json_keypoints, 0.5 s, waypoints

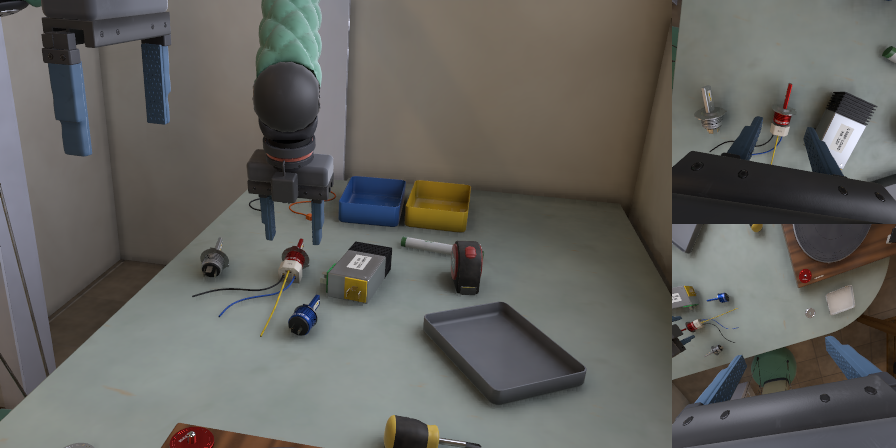R 716 -288 300, 0 0 -100, 0 -100 0, 110. L 758 39 73, -3 20 -98, 99 12 0, 58. Camera 1062 -774 440, -26 89 -38, 95 30 3
{"right": {"points": [716.7, -288.3, 420.1, 716.5, -223.2, 300.2, 716.4, -353.2, 300.0]}, "left": {"points": [761.0, 14.8, 190.8, 796.7, 43.4, 73.2, 719.1, 33.9, 73.3]}}

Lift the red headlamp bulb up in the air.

{"right": {"points": [716.2, -288.1, 420.4, 716.1, -223.0, 300.5, 716.0, -353.0, 300.4]}, "left": {"points": [757.0, 22.8, 135.8, 792.4, 52.5, 18.3, 714.9, 43.0, 18.5]}}
